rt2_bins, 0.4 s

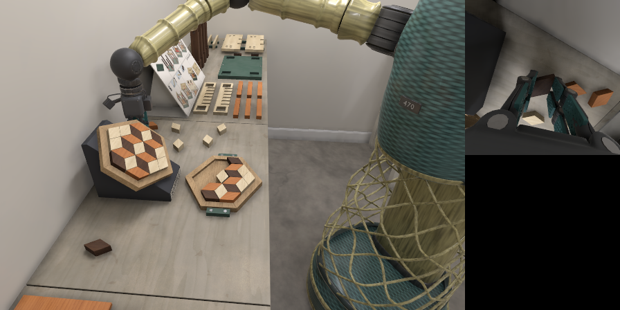R 830 -411 59, 0 0 -100, -31 -95 0, 30. Base. Camera 900 472 584, -33 -74 -58, -92 40 0

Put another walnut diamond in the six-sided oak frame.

0 67 152 144 127 128 118 208 128 128 128
